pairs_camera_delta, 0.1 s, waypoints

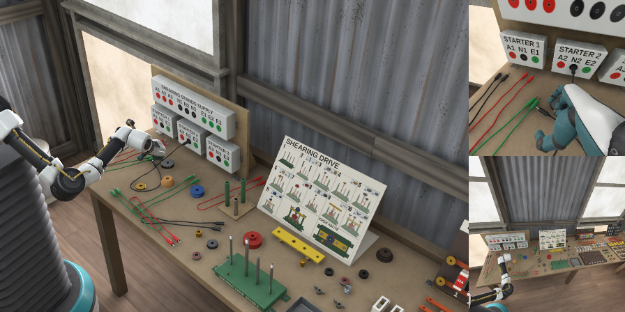R -354 1 2036, -38 52 77, 76 -31 58, 41, tips 16 8 117, 15 86 118, 7 44 75, -10 41 66, -21 39 60. Base. Camera 1271, 0 -81 -59

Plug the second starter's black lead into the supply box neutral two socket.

position x=+2 y=+23 z=+9 rotation rx=-0.2 ry=-6.0 rz=-4.2 grip=-1 thumb thumb_x=+0 thumb_y=+0 thumb_z=+0 index index_x=+0 index_y=+0 index_z=+0 middle middle_x=+0 middle_y=+0 middle_z=+0 little little_x=+0 little_y=+0 little_z=+0 | base forward=+0 left=+0 turn_left=+0.1
